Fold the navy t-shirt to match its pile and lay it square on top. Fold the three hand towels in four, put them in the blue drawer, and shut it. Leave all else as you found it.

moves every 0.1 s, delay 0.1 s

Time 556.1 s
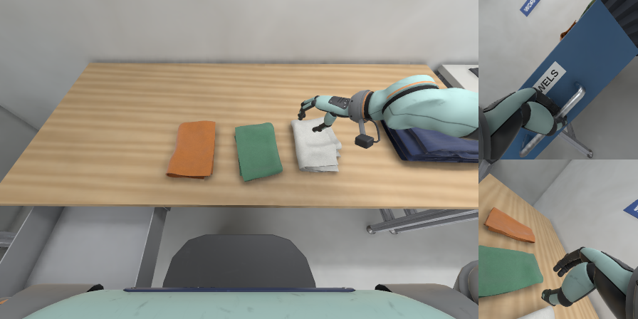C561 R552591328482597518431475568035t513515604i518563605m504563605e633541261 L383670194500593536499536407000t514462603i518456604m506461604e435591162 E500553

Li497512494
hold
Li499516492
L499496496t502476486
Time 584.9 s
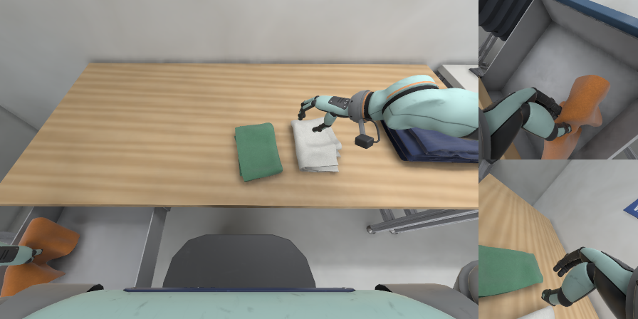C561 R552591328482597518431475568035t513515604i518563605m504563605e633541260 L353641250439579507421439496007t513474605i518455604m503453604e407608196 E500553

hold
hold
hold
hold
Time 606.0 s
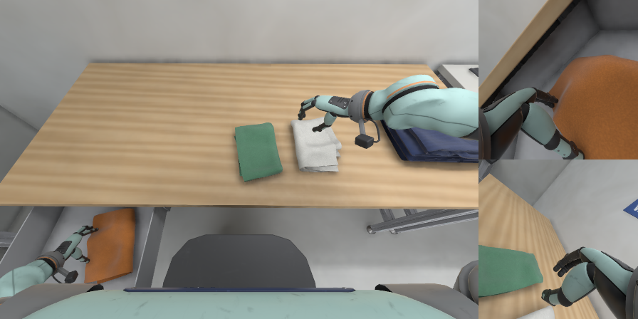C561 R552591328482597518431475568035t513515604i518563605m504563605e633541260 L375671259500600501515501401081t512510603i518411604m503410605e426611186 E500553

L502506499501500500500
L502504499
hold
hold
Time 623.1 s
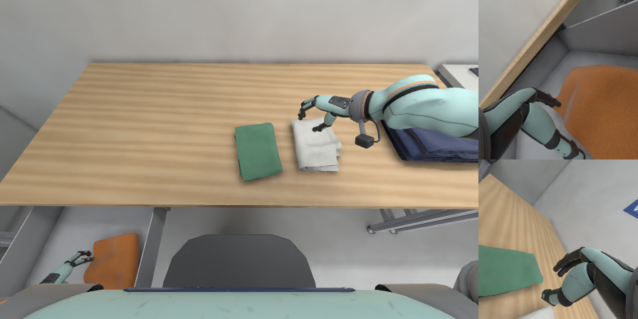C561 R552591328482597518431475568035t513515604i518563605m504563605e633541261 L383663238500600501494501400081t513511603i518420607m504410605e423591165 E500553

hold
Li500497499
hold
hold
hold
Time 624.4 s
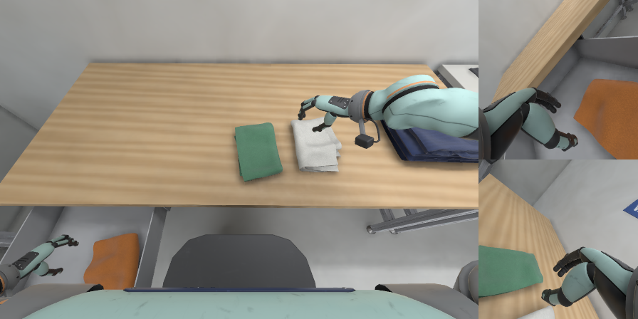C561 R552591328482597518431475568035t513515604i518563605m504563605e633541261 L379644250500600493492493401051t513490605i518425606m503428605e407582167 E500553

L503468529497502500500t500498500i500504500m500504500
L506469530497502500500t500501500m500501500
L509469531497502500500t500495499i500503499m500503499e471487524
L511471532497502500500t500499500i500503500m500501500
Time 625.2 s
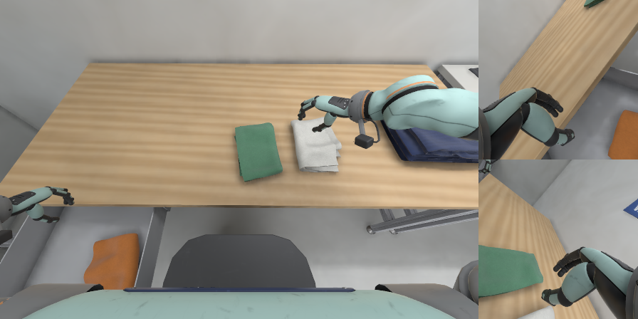C561 R552591328482597518431475568035t513515604i518563605m504563605e633541260 L386619278497599484486483402034t513483604i518437605m503436605e380568190 E500553

L525491533502500499500
L528493532503500499500e489500537
L530494530e491501537
L531494528502500500500e493500539
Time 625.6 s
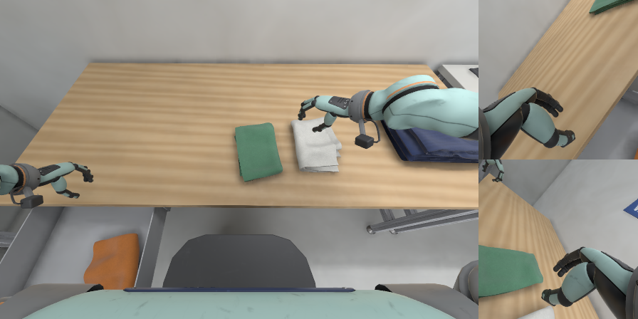C561 R552591328482597518431475568035t513515604i518563605m504563605e633541260 L396616293498599485486485402037t513486604i518436605m503436606e373565207 E500553

L533495527503500499500e495500538
L535495526e498504540
L536496524502500499500
L537496522503500499500
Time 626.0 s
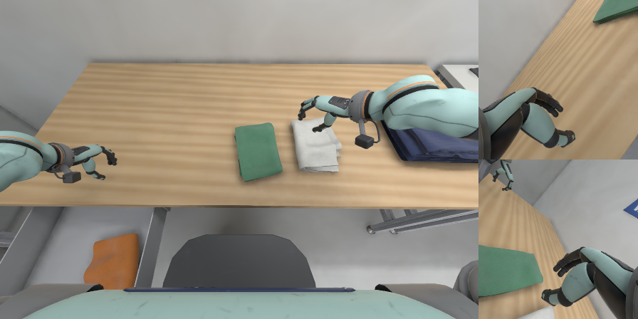C561 R552591328482597518431475568035t513515604i518563605m504563605e633541260 L411614305498599487486487402037t513486604i518436605m503436606e371565224 E500553

L539496519503501499500
L541497516502501499500
L543498512503500499500e516527536
L544498509504499499500e519529533
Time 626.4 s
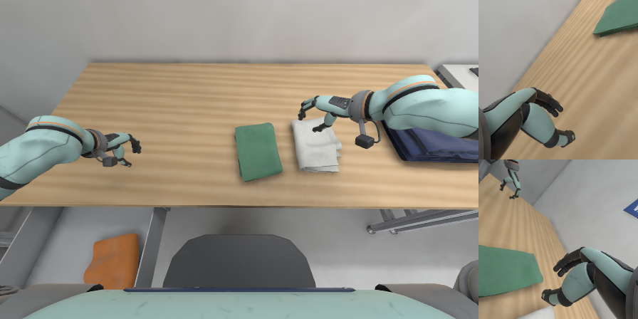C561 R552591327482597518431475568035t513515604i518563605m504563605e633541260 L427613314498599490486490402037t513486604i518436605m503436606e374571242 E500553

L543498506504498499500e522526532
L543499504504498499500
L543500503505498499500
L543500503505497499500
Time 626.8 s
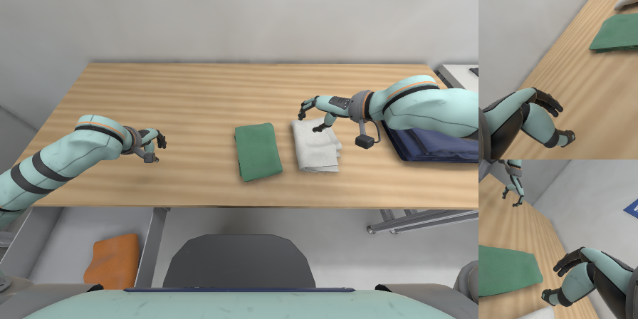C561 R552591327482597518431475568035t513515604i518563605m504563605e633541260 L446614318499600495489495401037t513486604i518436605m503436606e383583256 E500553

L543500503504497499500
L543500502504497499500
L543500501504497500500
L543501501504498500500
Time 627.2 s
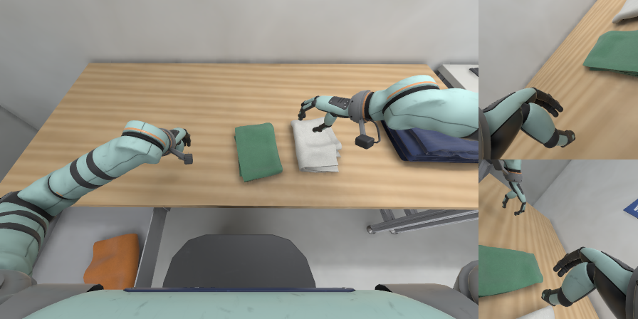C561 R552591327482597518431475568035t513515604i518563605m504563605e633541260 L465614320500600502493502400037t513486604i518436605m503436606e397592269 E500553

L543501500504498499500
L543501499504497499500
L543502498505497500500
L542503496505496500500
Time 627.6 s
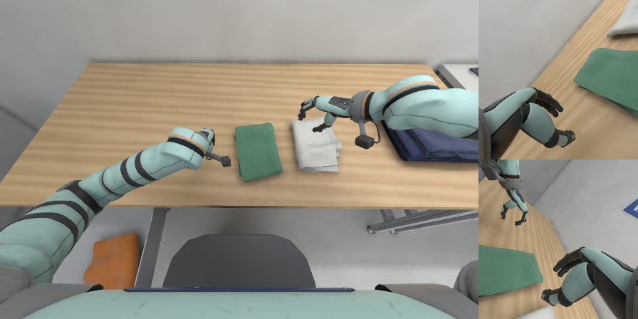C561 R552591327482597518432475568035t513515604i518563605m504563605e633540260 L484615321500600508498508400037t513486604i518436605m503436606e416600277 E500553

L541503492506495499500
L541505488506495499500
L539508485506495500500e541510496
L537509483506495500500e538507494
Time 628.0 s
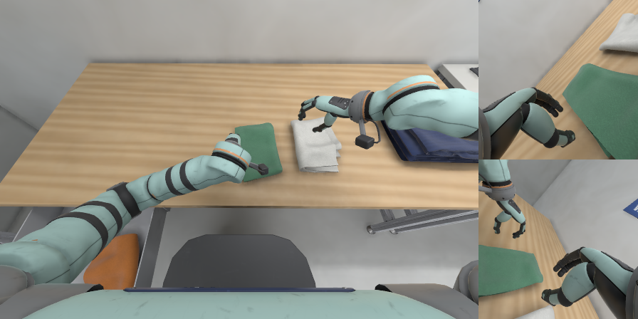C561 R552591327482597518432475568035t513515604i518563605m504563605e633540260 L503618318499599516505516401037t513486604i518436605m503436606e437607277 E500553

L536511481505495500500e536507489
L533514480504495500500e534506487
L525513483503496500500e525505489
L516511487501497499500e516503491
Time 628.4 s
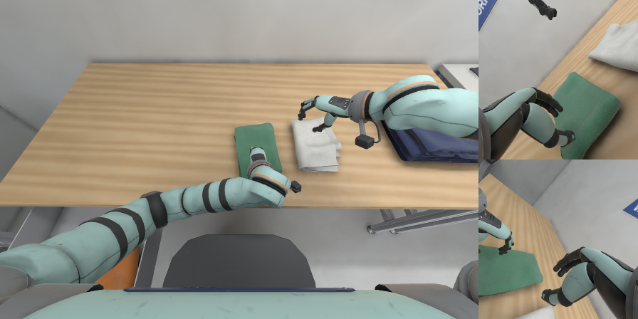C561 R552591327482597518432475568035t513515604i518563605m504563605e633541260 L519623311496597523513523404037t513486604i518436605m503436606e453610272 E500553

L506506493500498499500e507501496
L500501497
L499499499
hold
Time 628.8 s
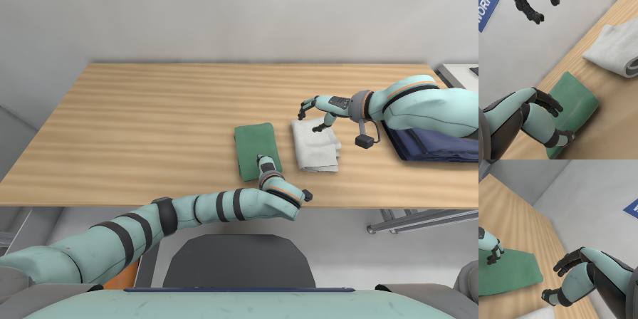C561 R552591327482597518432475568035t513515604i518563605m504563605e633541260 L524627308496597524516524404037t513486604i518436605m503436606e458611269 E500553

hold
L499500499
L499503499
L499505500
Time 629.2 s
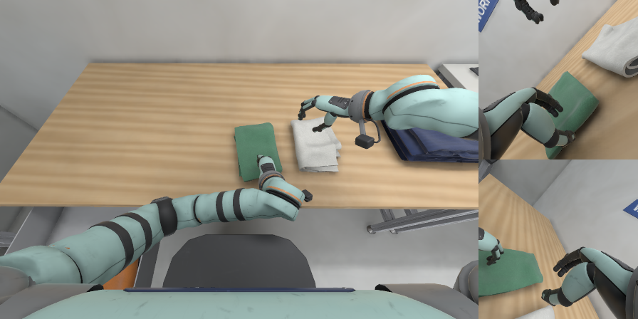C561 R552591327482597518432474568035t513515604i518563605m504563605e633541260 L524627308496597524516524404037t513486604i518436605m503436606e458611270 E500553

L499506500
L499507500
L499507500
L499507499
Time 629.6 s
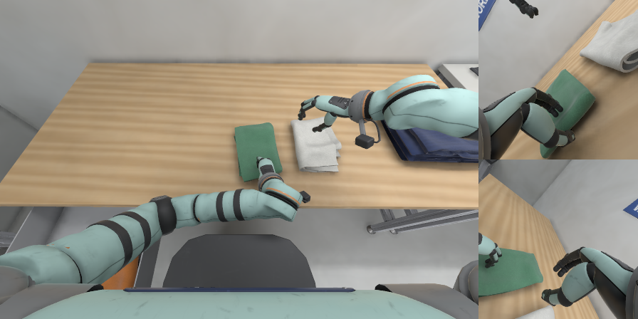C561 R552591327482597518432475568035t513515604i518563605m504563605e633540260 L524631308496597524516524404037t513486604i518436605m503436606e457611270 E500553

L499507499
L499506500
L499503500
L499501499
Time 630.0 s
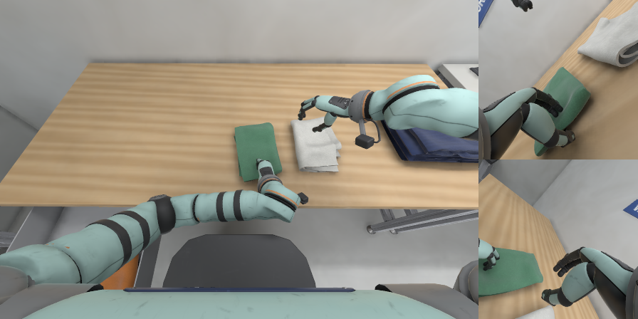C561 R552591327482597518432474568035t513515604i518563605m504563605e633541260 L524634308496597524516524404037t513486604i518436605m503436606e456611271 E500553

Lm500499500
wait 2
Lt500495500i500505500m500505500
hold
Li500505500m500505500
L499500499t500496500i500506500m500506500
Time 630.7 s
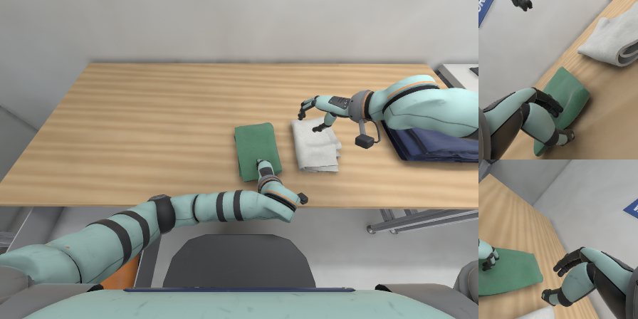C561 R552591327482597518432475568035t513515604i518563605m504563605e633541260 L524634308496597524516524404032t513483604i518438606m503438606e456611271 E500553

Li500506500
Lt500497500i500507499m500506499
Lt500496500i500507499m500506499
Li500507499m500506499
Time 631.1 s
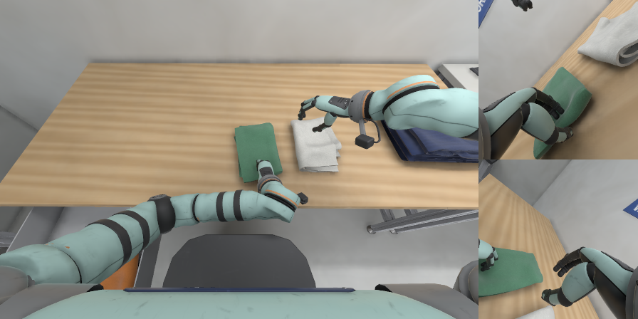C561 R552591327482597518432475568035t513515604i518563605m504563605e633541260 L524634308496597524516525404025t513480604i518442606m503442606e456611271 E500553

Lt499496500i500506500m500506500
Lt499496500i500501500
Lt499495500m500504500
Lt500494500m500501499
Lt500494500
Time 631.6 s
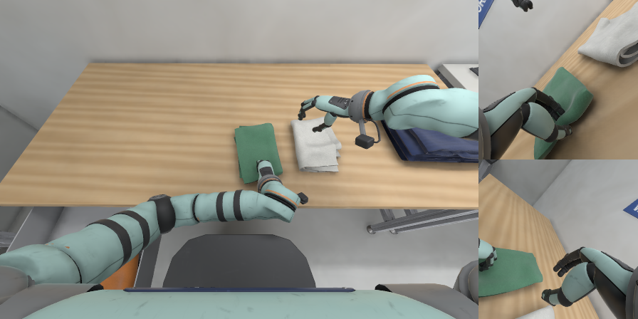C561 R552591327482597518432475568035t513515604i518563605m504563605e633541260 L524634309496597524516525404019t513476605i518444606m503445607e456611271 E500553

Lt500493500
Lt500493499
Lt499492499
Lt499492499m500502499
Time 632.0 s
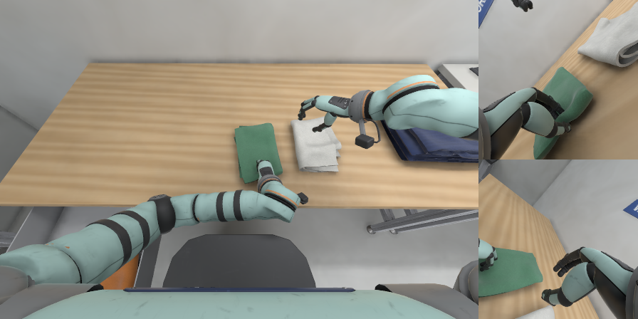C561 R552591327482597518432475568035t513515604i518563605m504563605e633541260 L524634308496597524516525404016t514472605i518443606m503444606e456611271 E500553

hold
Lt499496498i500504499
Lt500492497i500508498m500505499
Lt500489495i500510497m500506498
Lt500488496i500510498
hold
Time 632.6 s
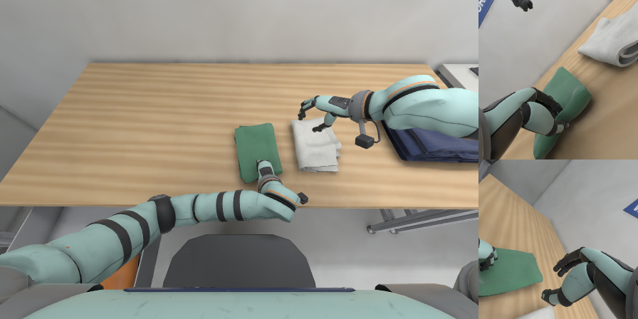C561 R552591327482597518432475568035t513515604i518563605m504563605e633541260 L524634308496597524516525404010t514467604i518445605m503444605e456611271 E500553

hold
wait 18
L499495499t500484493i499512496m501507498
L499489501t501480491i499515495m501508498
L498482503m501508498e503497503
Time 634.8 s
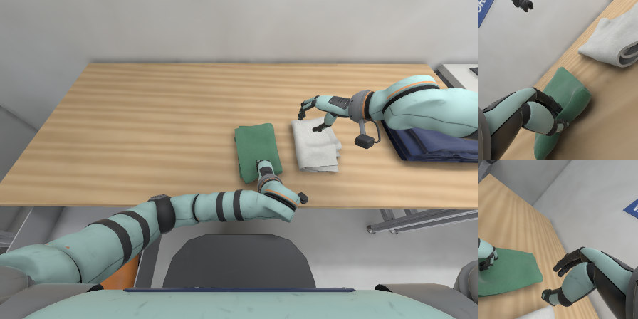C561 R552591327482597518432475568035t513515604i518563605m504563605e633541260 L524633308496597524516524404008t514466604i518446605m503445605e456611271 E500553

L497476504e504497503
L497473505e505497503
L497473507500501500500
L496474508499501500500m500507497
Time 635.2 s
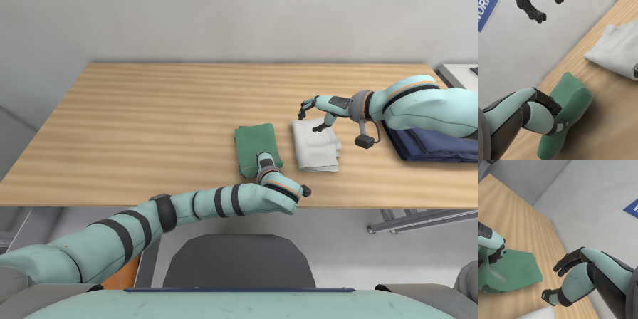C561 R552591327482597518432475568035t513515604i518563605m504563605e633540260 L523624311496597523516524404006t514465604i517447605m504446605e457610271 E500553

L495475509
L495476510500501500500e503492510
L494476511500501500500e501490513
L493476511499501500500e501490512
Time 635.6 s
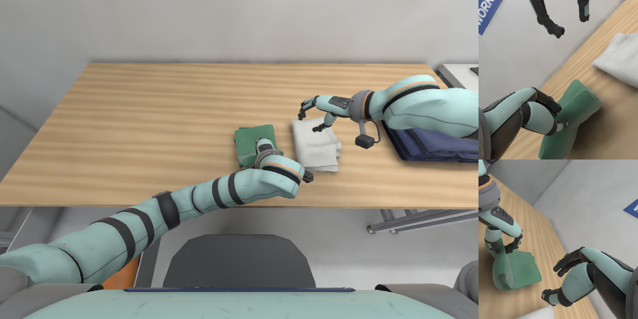C561 R552591327482597518432474568035t513515604i518563605m504563605e633540260 L521613315496597522514522404006t514465604i517447605m503446605e459608273 E500553

L494476511e502490511
L493476512500501500500e502490512
L492476512e501490512
L492476512499500500500e502490511
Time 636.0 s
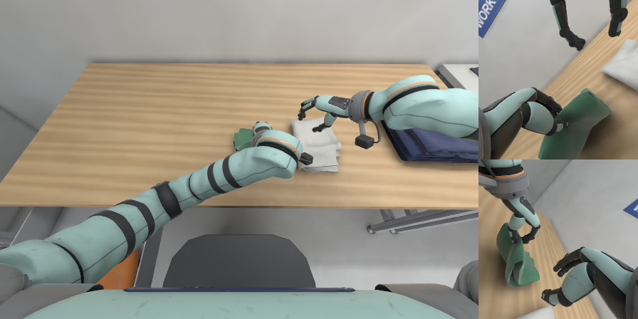C561 R552591327482597518432475568035t513515604i518563605m504563605e633541260 L519603321497598521513521403006t514465604i517447605m503447605e460604278 E500553

L492477512e502488511
L491478512e499488512
L489478512500500500500e500490510
L488478512499500499500e505494505
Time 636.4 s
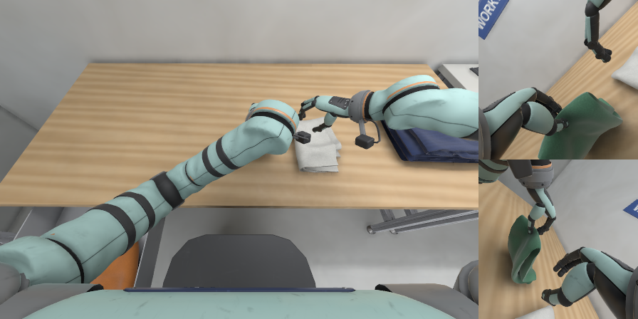C561 R552591327482597518432474568035t513515604i518563605m504563605e633541260 L515594326497598519513520403006t514465604i517447605m503447605e461600282 E500553

L488478512e509496501
L486479511500500500500t501480491e510497499
L485480509e510497499
L483481507e508497499
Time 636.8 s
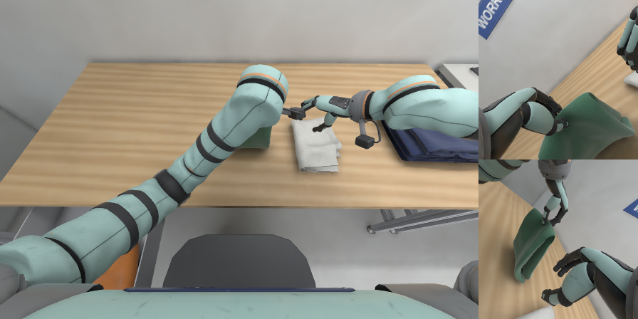C561 R552591327482597518432474568035t513515604i518563605m504563605e633540260 L510585332498598518513518402006t514465604i517447605m503447605e465598283 E500553

L480482506i500514495e507498499
L478484505
L478486504500500501500
L482488503
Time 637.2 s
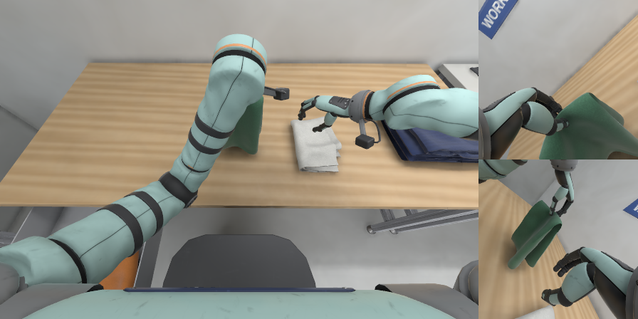C561 R552591327482597518432475568035t513515604i518563605m504563605e633540260 L502578336498598518513518402006t515465604i518447605m503447605e468598282 E500553

L487492502
L493495500
L497497499
L498498499500499500500
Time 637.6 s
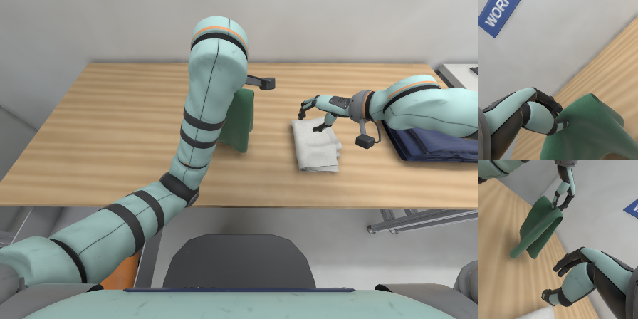C561 R552591327482597518431475568035t513515604i518563605m504563605e633540260 L497574337497598517512518402006t515465604i518447605m503447605e469597282 E500553

hold
hold
hold
hold
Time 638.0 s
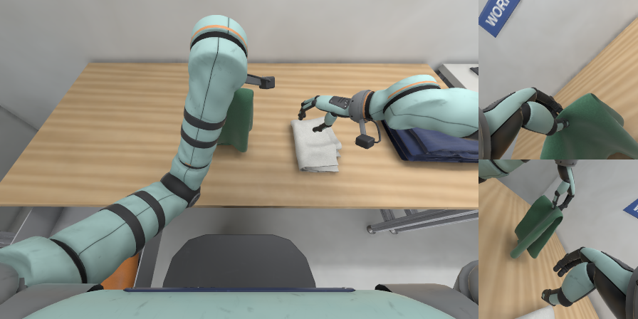C561 R552591327482597518432475568035t513515604i518563605m504563605e633540260 L496574337497598517513518402006t515465604i518447605m503447605e470597281 E500553

L499498498
hold
L499499498
hold
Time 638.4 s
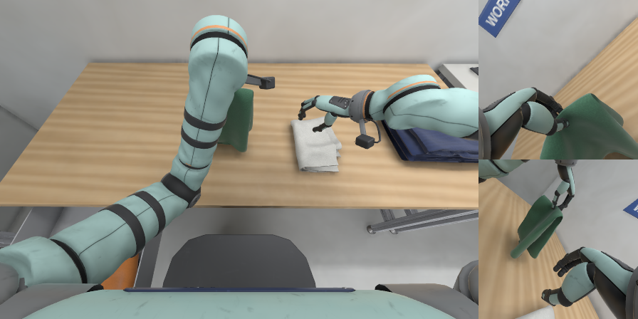C561 R552591327482597518432475568035t513515604i518563605m504563605e633540260 L496574337497598517513518402006t515465604i518447605m503447605e470597281 E500553

hold
hold
hold
hold
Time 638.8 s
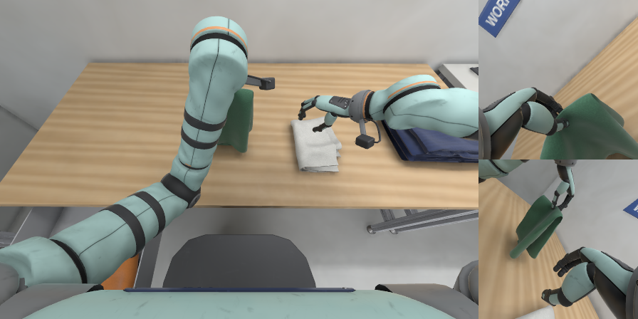C561 R552591327482597518432475568035t513515604i518563605m504563605e633540260 L496574337497598517513518402006t515465604i518447605m503447605e470597281 E500553

hold
L497498499
L491496501501500500500
L484494504503499500500
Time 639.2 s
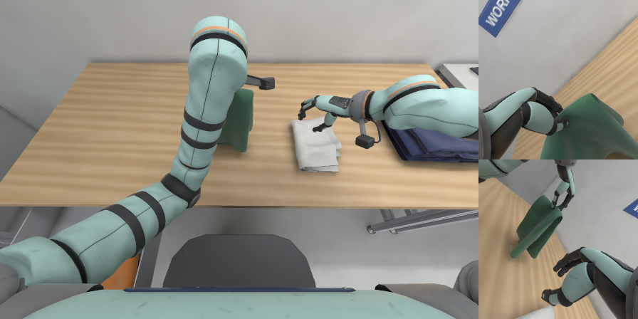C561 R552591327482597518432475568035t513515604i518563605m504563605e633540260 L496574337497598517513518402006t515465604i518447605m503447605e470597281 E500553

L476493508505498500500e470498513
L469491510506498501500e462497514
L464491510506498501500e462497512
L464492508506497501500e461498509
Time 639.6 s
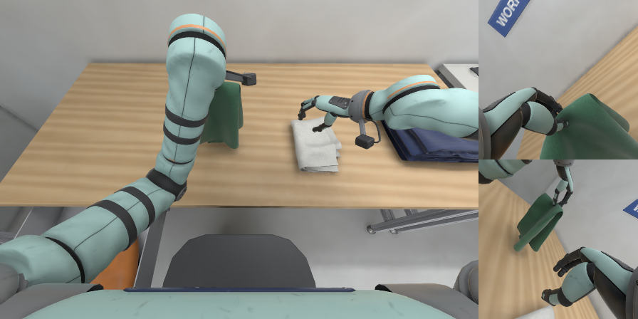C561 R552591327482597518432474568035t513515604i518563605m504563605e633540260 L487572341496597524515524404006t515465604i519447605m503447605e459597285 E500553

L464493506506497501500
L463494503506497501500
L462497500504498501500
L462498498502498500500e465501495
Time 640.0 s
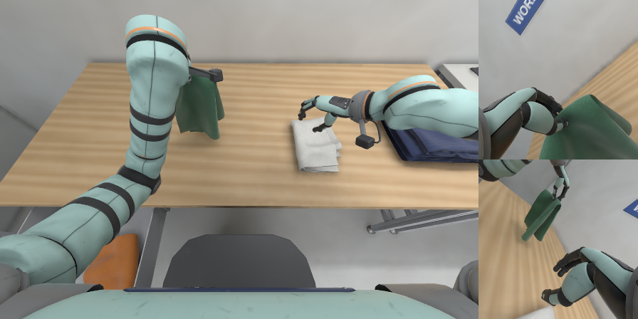C561 R552591327482597518431474568035t513515604i518563605m504563605e633540259 L471569344493594532519533407006t515465604i519447605m503446605e443597287 E500553

L462498497501498500500
L462499496
L463499495500498500500e469500491
L463498495e467497491
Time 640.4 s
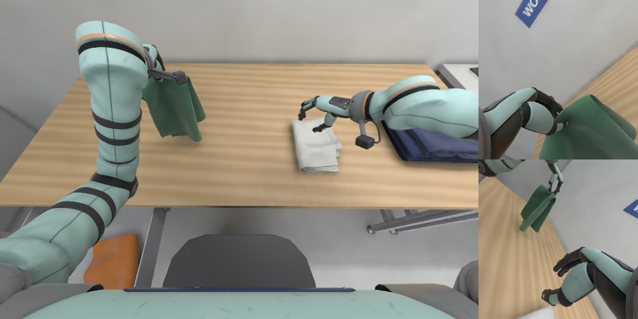C561 R552591327482597518431474568035t513515604i518563605m504563605e633540259 L454570344493594534520535408006t514465604i519447605m503446605e429598284 E500553

L463498494500498500500e470498489
L463498493500498500500
L463498492500498501500
L463499491500498501500
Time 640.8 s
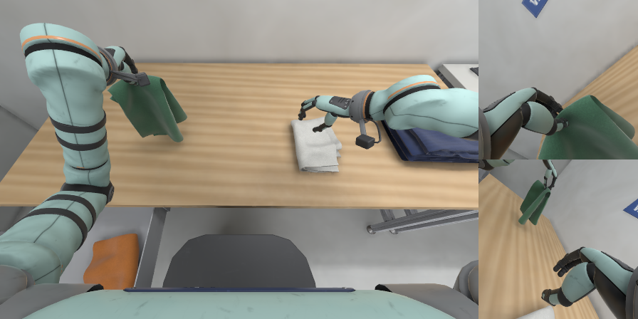C561 R552591327482597518431474568035t513515604i518563605m504563605e633540259 L438569341492594533523534409006t514465604i519447605m503446605e416598279 E500553

L463499491500498500500
L464498491500498500500
L464498490
L464498489500498500500
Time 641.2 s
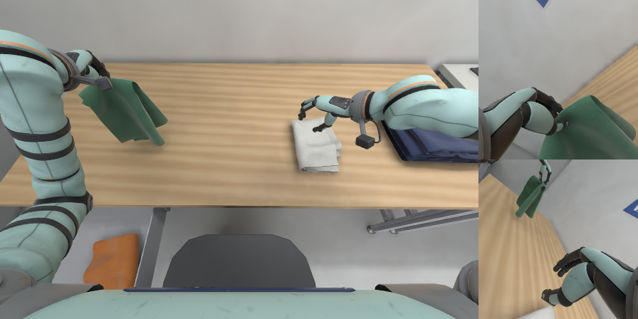C561 R552591327482597518431474568035t513515604i518563605m504563605e633540260 L422569338491594533525534410006t514465604i519447605m503446605e406598272 E500553

L464498489
L465499488500498500500
L465499487
L465498487
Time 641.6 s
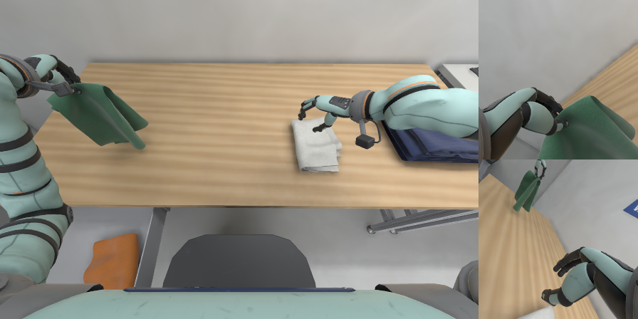C561 R552591327482597518431475568035t513515604i518563605m504563605e633540260 L406569334490594533527534410006t514465604i519447605m503446605e399598263 E500553

L466498485499500500500e491501484
L467499484498501500500e492501485
L468499482499502500500e492500485
L468498480499502500500e492500484
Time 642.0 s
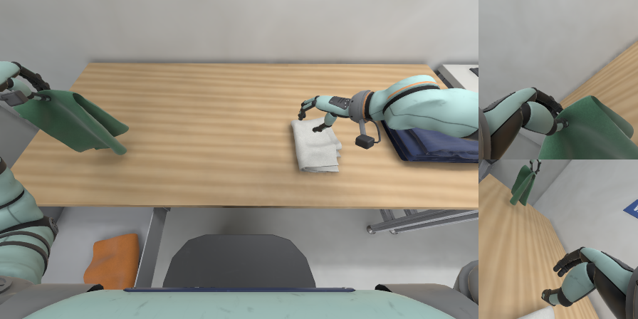C561 R552591327482597518431475568035t513515604i518563605m504563605e633540260 L391570328491595531527533409006t514465604i519447605m503446605e394598255 E500553

L469498479498502500500e491498485
L470498478498502500500e492498485
L472499476499502500500e492498484
L473498475499502500500e492498484
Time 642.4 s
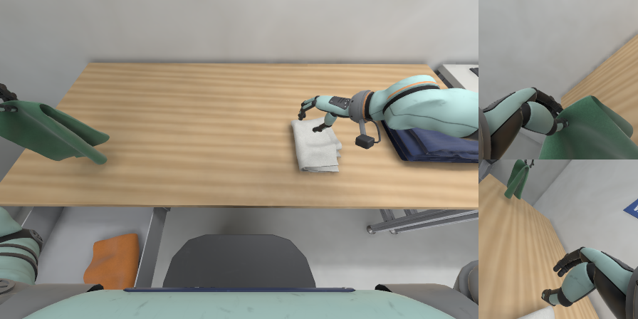C561 R552591327482597518431475568035t513515604i518563605m504563605e633540260 L377569319493595530523531408006t514465604i519447605m503446605e390598248 E500553

L474498474498502500500e492496484
L475498472498502500500e493496483
L477498470498503500500e493496481
L479499469498503500500e493496480
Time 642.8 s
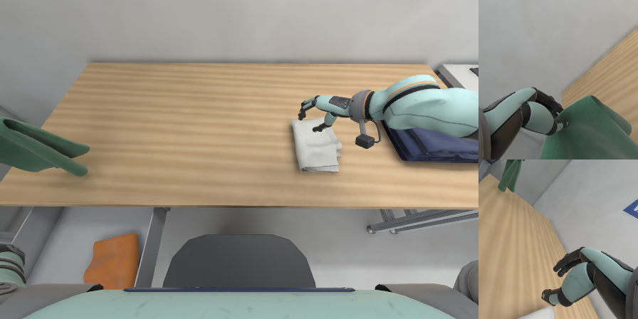C561 R552591327482597518431475568035t513515604i518563605m504563605e633540260 L365569307494596528520529406006t514465604i519447605m503446605e387597240 E500553

L484499467498503500500e493496477
L488498465498503500500e494496475
L490499464498503500500e496496473
L493501464498504500500e498497472
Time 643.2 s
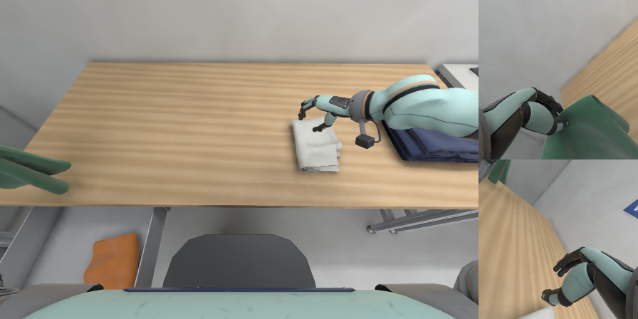C561 R552591327482597518431475568035t513515604i518563605m504563605e633540260 L358569293496596526515526405006t515465604i519447605m503446605e384595230 E500553

L495504463498505500500e501499472
L495505463498504500500e502500472
L496507464497504500500e504500473
L497511466497505500500e506502475
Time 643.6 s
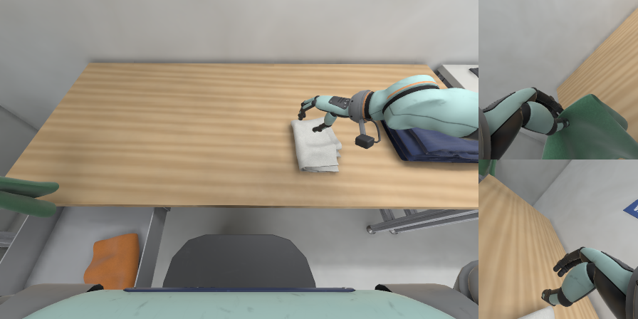C561 R552591328482597518431475568035t513515604i518563605m504563605e633541260 L355571277497597524509524403006t515465604i519447605m503447605e385595218 E500553

L498519474497505500500e511508484
L500528483497505499500e514515493
L501533491497503499500e517518500
L501535495498502500500e519520504
